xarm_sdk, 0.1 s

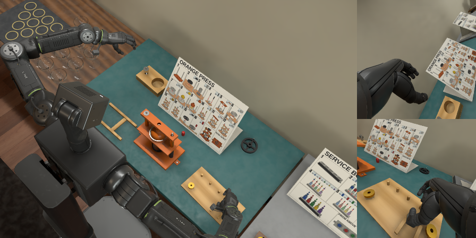R 424 -392 83, -1 43 -90, 98 17 7, 21, tips 14 16 90, 14 63 92, 5 36 62, -8 34 56, -18 33 50. L 560 312 376, 35 -25 -90, -74 52 -43, 48, tips 12 -9 105, 17 -70 106, 3 -70 106, -11 -70 102, -23 -72 92. Base. Camera -142 -567 1622, 41 32 -85, 68 -73 5
right.set_servo_cartesian([424.0, -392.2, 83.0, 175.8, -25.4, 101.3])
right.set_gripper_position(227)
right.move_thumb(13.9, 15.5, 90.5)
right.move_index(13.8, 62.7, 91.7)
right.move_middle(5.2, 36.5, 62.3)
right.move_ring(-8.4, 33.9, 55.6)
right.move_little(-18.3, 33.2, 49.6)
left.set_servo_cartesian([559.9, 312.3, 376.5, -154.6, 0.0, -125.1])
left.set_gripper_position(507)
left.move_thumb(12.4, -9.1, 104.5)
left.move_index(17.5, -69.9, 105.7)
left.move_middle(3.2, -69.8, 105.6)
left.move_ring(-10.6, -69.6, 102.4)
left.move_little(-23.1, -72.0, 91.9)
base.move(0.0, 0.0, 0.0)

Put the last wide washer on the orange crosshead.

right.set_servo_cartesian([418.8, -409.6, 67.4, 176.0, -26.7, 99.5])
right.set_gripper_position(225)
right.move_thumb(13.8, 15.6, 90.4)
right.move_index(14.3, 62.7, 91.5)
right.move_middle(5.2, 36.6, 62.5)
right.move_ring(-8.4, 33.9, 55.7)
right.move_little(-18.1, 33.3, 49.6)
left.set_servo_cartesian([559.9, 312.7, 376.6, -154.7, 0.1, -125.1])
left.move_thumb(12.5, -9.3, 104.6)
left.move_index(17.5, -70.4, 105.7)
left.move_middle(3.2, -70.6, 105.6)
left.move_ring(-10.6, -70.4, 102.3)
left.move_little(-23.1, -72.0, 91.6)
base.move(0.0, 0.1, 0.0)
